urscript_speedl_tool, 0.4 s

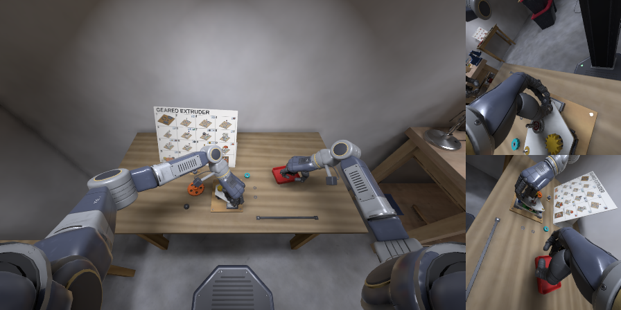R 251 606 369, 0 100 0, -94 0 34, 10, tips 17 29 107, 18 65 108, 6 43 74, -10 40 66, -21 39 60. L -3 665 301, 0 100 0, -77 0 63, 16, tips 19 -31 125, 25 -62 126, 6 -61 125, -10 -41 58, -21 -40 52. Base. Head 0 50. Camera 733, 0 77 64, 100 0 0

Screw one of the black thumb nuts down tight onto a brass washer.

speedl(in_tool([0.000, 0.001, 0.000, 0.00, 0.00, 0.00]), a=5) # right
rq_move(229) # right
set_thumb([0.000, 0.000, 0.000]) # right
set_index([0.000, 0.000, 0.000]) # right
set_middle([0.000, 0.000, 0.000]) # right
set_ring([0.000, 0.000, 0.000]) # right
set_little([0.000, 0.000, 0.000]) # right
speedl(in_tool([-0.001, -0.001, 0.001, 0.01, -0.01, 1.03]), a=5) # left
rq_move(255) # left
set_thumb([-0.003, 0.000, 0.000]) # left
set_index([0.000, 0.000, 0.000]) # left
set_middle([0.000, 0.000, 0.000]) # left
set_ring([-0.001, -0.002, -0.003]) # left
set_little([-0.001, -0.002, -0.002]) # left
set_base([0.000, 0.000, 0.000])
set_head([0.00, 0.00])
